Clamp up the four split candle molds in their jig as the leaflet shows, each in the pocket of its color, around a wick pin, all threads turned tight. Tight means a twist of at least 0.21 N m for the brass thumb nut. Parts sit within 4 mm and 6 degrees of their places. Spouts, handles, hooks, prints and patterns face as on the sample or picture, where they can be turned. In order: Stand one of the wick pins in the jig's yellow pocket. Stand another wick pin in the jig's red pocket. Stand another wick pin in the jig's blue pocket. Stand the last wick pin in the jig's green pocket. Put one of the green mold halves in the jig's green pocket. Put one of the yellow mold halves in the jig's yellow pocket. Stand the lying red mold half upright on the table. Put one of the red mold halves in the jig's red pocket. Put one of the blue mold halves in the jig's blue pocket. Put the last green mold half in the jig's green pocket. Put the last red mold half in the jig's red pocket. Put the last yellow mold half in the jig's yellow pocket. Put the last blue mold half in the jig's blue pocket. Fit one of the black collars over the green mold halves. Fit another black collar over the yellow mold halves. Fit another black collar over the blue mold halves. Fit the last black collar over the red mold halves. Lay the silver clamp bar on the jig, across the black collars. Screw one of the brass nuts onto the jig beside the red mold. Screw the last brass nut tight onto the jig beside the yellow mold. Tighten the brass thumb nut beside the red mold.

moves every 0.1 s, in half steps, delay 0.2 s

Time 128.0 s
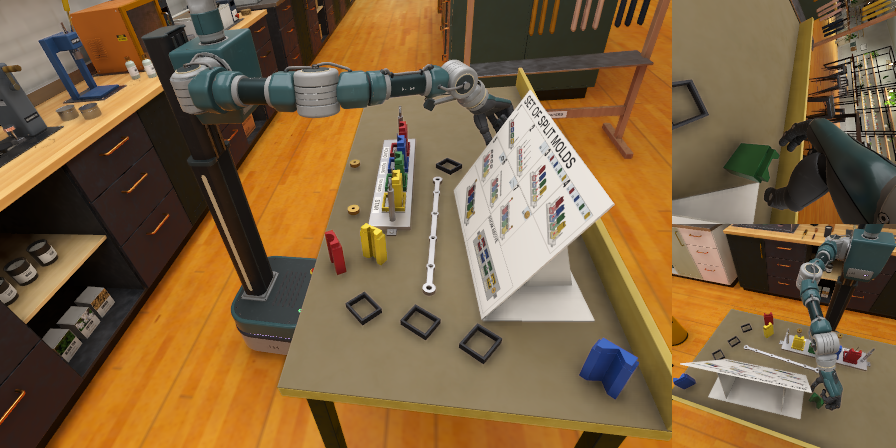C539 R587628477535586463561508579062t515508624i524585626m506585625r490540566l479539560e477574457

hold
Re502496504
R494498504
hold
R496498502
hold
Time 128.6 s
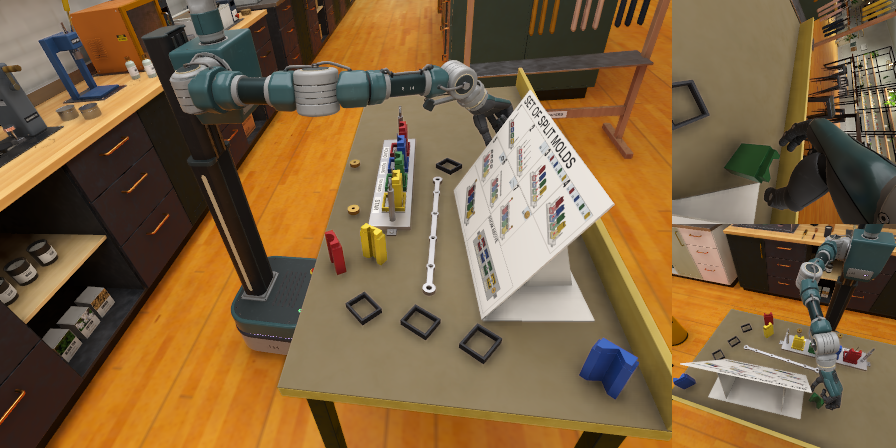C539 R587628477535586463561508579062t515508624i524585626m506585625r490540566l479539560e477573456

hold
R496508504
R496518504
R496530504
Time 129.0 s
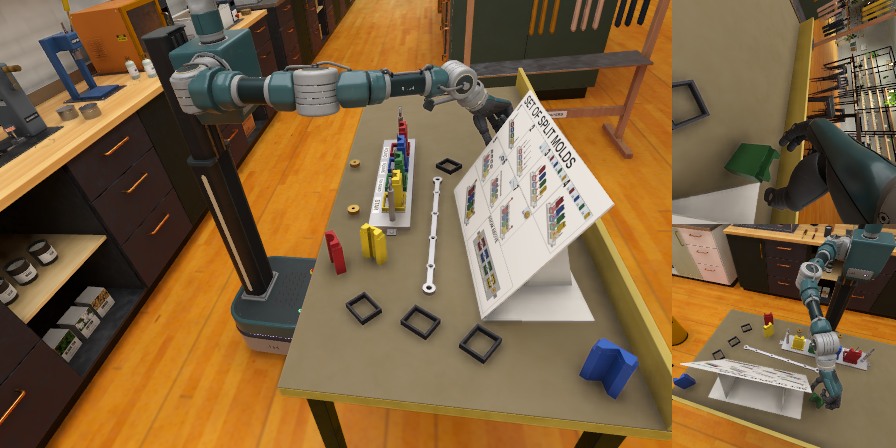C539 R587629477535586463561508579062t515508624i524585626m506585625r490540566l479539560e477573457

R496534502
R496532502
R496522502
R496512504
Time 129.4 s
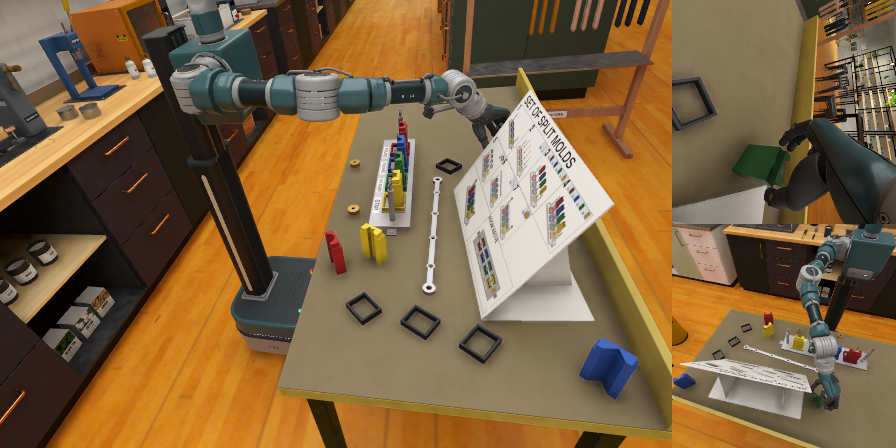C539 R587635477535586464561508579062t515508624i524585626m506585625r490540566l479539560e477577457

hold
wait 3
Rt500503500i500498500m500497500
R498500502t500508500i500492500m500492500
R498502502t500502500i499499500m500499500
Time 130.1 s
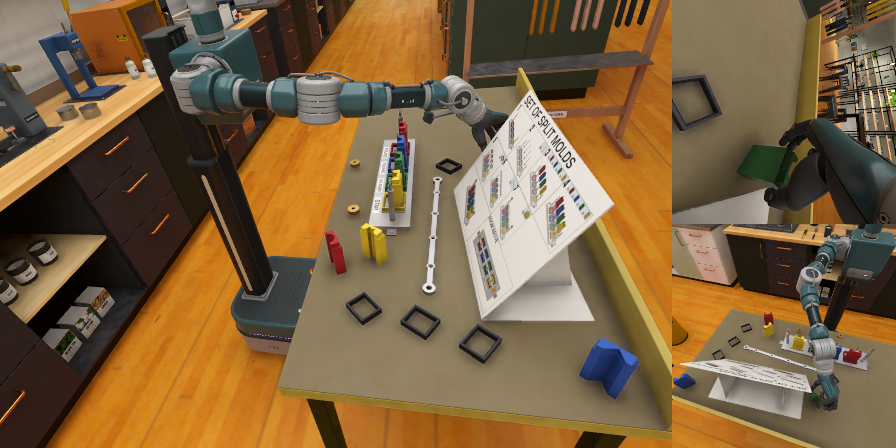C539 R587637477535586464561508579061t515508625i524585626m506585625r490540566l479539560e477578457

R496502502t500510499i499495499m500495499r500501498l500500499
Rt501519497i499492499m500492498r500500497l500500497
Rt502526495i499488498m500488497r500500497l501500497
Ri499488499r500500497
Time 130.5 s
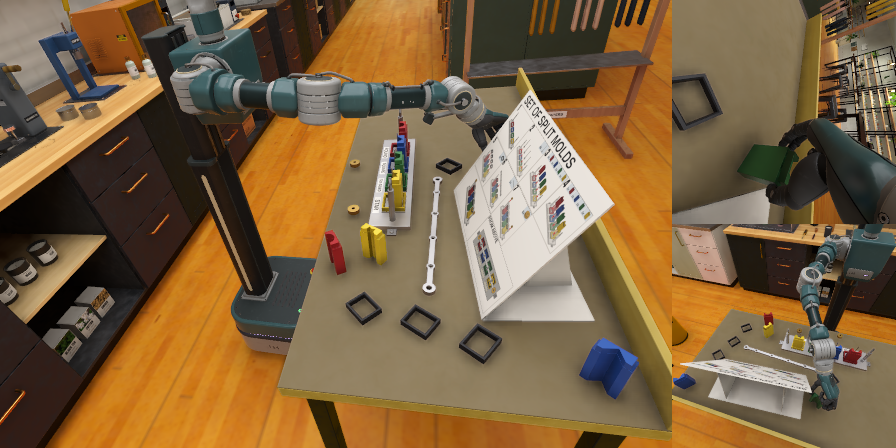C539 R587637477535586464561508579050t515515624i523580625m506580625r490540564l479539558e477579458

R496496504t502526495i499485498m500486497r500500497l501501497
R496488504r500500497
R496478504r500500497l500500498
R498464502500500498500r500501497l500500498e500480500
